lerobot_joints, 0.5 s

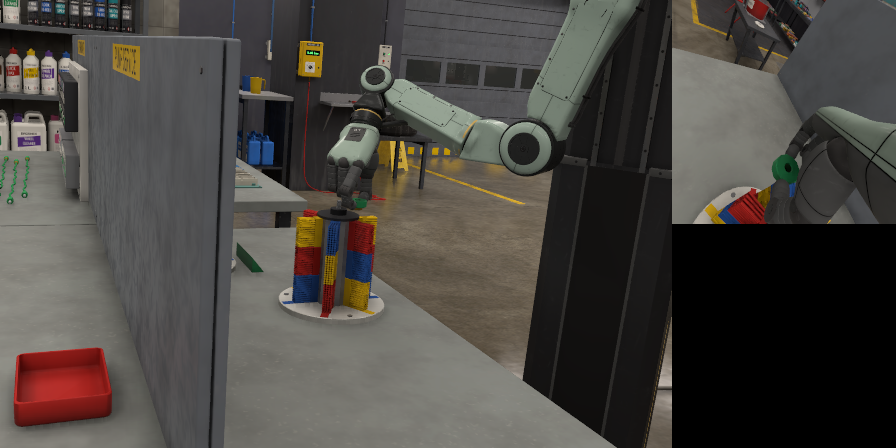R joints 88 11 98 39 -111 -84, 211 -408 228, 0 0 -100, 98 19 0, 18, tips 22 31 128, 23 82 130, 8 54 76, -13 51 68. Torso joints 835. Base. Camera 1351 322 510, -81 -55 -23, -57 82 7
{"j1.pos": 88.1, "j2.pos": 11.4, "j3.pos": 98.4, "j4.pos": 39.4, "j5.pos": -111.3, "j6.pos": -84.4, "grip.pos": 16, "thumb_x.pos": 22.3, "thumb_y.pos": 30.7, "thumb_z.pos": 128.2, "index_x.pos": 22.8, "index_y.pos": 82.1, "index_z.pos": 129.9, "middle_x.pos": 8.3, "middle_y.pos": 53.9, "middle_z.pos": 75.8, "ring_x.pos": -13.4, "ring_y.pos": 51.4, "ring_z.pos": 67.8, "t1.pos": 834.9, "forward.pos": 0.0, "left.pos": 0.0, "turn_left.pos": 0.0}

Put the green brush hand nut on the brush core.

{"j1.pos": 92.5, "j2.pos": 21.7, "j3.pos": 85.5, "j4.pos": 38.9, "j5.pos": -112.8, "j6.pos": -92.0, "grip.pos": 2, "thumb_x.pos": 22.4, "thumb_y.pos": 36.7, "thumb_z.pos": 126.3, "index_x.pos": 24.0, "index_y.pos": 75.3, "index_z.pos": 127.7, "middle_x.pos": 8.4, "middle_y.pos": 53.1, "middle_z.pos": 76.3, "ring_x.pos": -13.3, "ring_y.pos": 50.5, "ring_z.pos": 68.2, "t1.pos": 834.9, "forward.pos": 0.0, "left.pos": 0.0, "turn_left.pos": 0.0}
